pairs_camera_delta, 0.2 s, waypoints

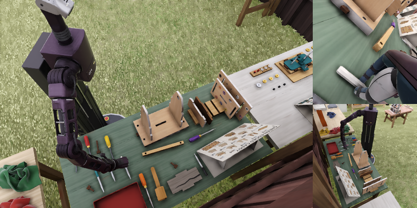R -206 378 1263, 1 48 88, 90 -38 20, 3, tips 13 28 104, 13 49 105, 6 37 53, -9 36 47, -18 35 43. Base. Camera 1300, 1 -50 -87

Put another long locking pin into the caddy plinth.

position x=+0 y=+0 z=+0 grip=+2 thumb thumb_x=+0 thumb_y=-3 thumb_z=+0 index index_x=+0 index_y=+2 index_z=+0 middle middle_x=+0 middle_y=+0 middle_z=+0 ring ring_x=+0 ring_y=+0 ring_z=+0 little little_x=+0 little_y=+0 little_z=+0 | base forward=+0 left=+0 turn_left=+0.0
